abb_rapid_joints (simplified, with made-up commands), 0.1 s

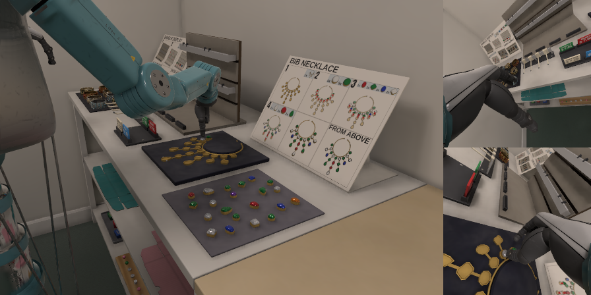R joints 33 20 -20 68 41 -57 -25, 565 -233 43, 0 0 -100, 86 50 0, 14, tips 15 26 124, 15 67 125, 6 43 73. L joints 8 40 -1 143 32 -101 32, 372 283 238, 0 0 -100, -100 0 0, 96, tips 15 12 123, 21 -106 124, 4 -106 125. Torso joints 399. Base. Camera -297 -807 418, 80 47 -39, 51 -86 0
T_ROB_R: MoveAbsJ [32.5,19.9,-19.6,68.4,40.9,-57.1,-24.7], v10, fine, tool0;
T_ROB_R: g_MoveTo 13.9;
T_ROB_R: Set_thumb [15.0,26.3,124.0];
T_ROB_R: Set_index [15.1,67.4,125.2];
T_ROB_R: Set_middle [6.2,43.1,72.9];
T_ROB_L: MoveAbsJ [7.9,39.5,-1.3,143.0,32.1,-100.6,31.8], v10, fine, tool0;
T_ROB_L: g_MoveTo 96.0;
T_ROB_L: Set_thumb [15.2,12.0,123.1];
T_ROB_L: Set_index [21.2,-105.7,124.2];
T_ROB_L: Set_middle [4.1,-106.2,125.3];
Set_torso [398.8];
Set_base [0.0,0.0,0.0];

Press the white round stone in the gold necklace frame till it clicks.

T_ROB_R: MoveAbsJ [33.0,19.3,-19.8,66.6,41.0,-56.0,-25.5], v80, fine, tool0;
T_ROB_R: g_MoveTo 13.8;
T_ROB_R: Set_thumb [14.8,26.0,123.9];
T_ROB_R: Set_index [14.9,67.1,125.1];
T_ROB_R: Set_middle [6.2,43.4,74.5];
